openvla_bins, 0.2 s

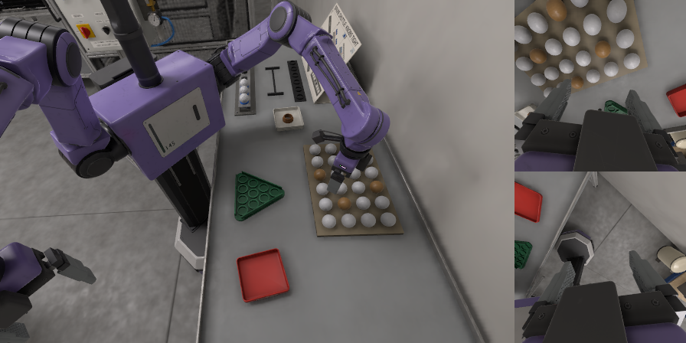R -312 200 375, 7 60 80, -66 62 -41, 94. L 236 11 689, 5 52 85, -57 72 -40, 94. Base. Camera 1623, -7 -60 -80

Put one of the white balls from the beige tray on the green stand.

128 128 128 128 128 128 255 124 131 160 122 137 139 255 128 128 128
